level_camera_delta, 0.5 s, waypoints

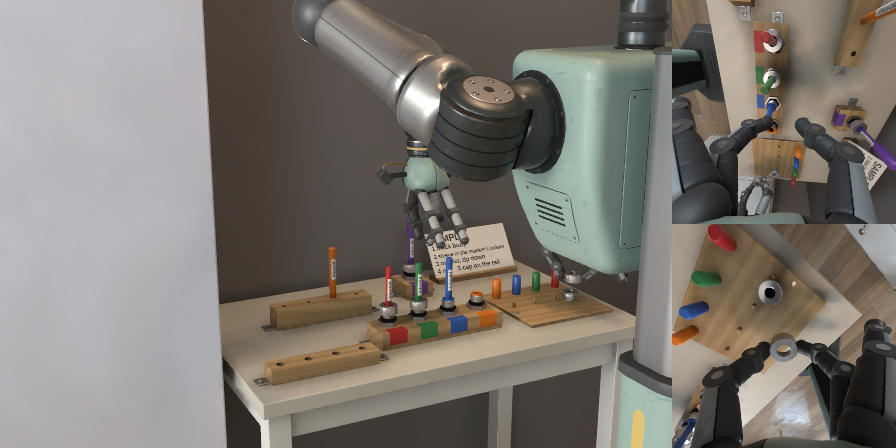R 445 564 1661, 3 100 -1, 91 -3 -42, 26, tips 0 -23 145, 23 91 138, 0 20 146, -23 92 137. L 154 467 1603, 2 100 -4, -40 5 91, 25, tips 0 22 145, 23 -99 132, 0 -20 146, -23 -101 130. Base. Camera 647, 0 27 96, 100 2 0

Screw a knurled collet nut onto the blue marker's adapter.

R400441471500515500485t500511497i500493505m500485494r500487507 L395496533500500500501t500500500i500496497m500500500r500500500 B500500500
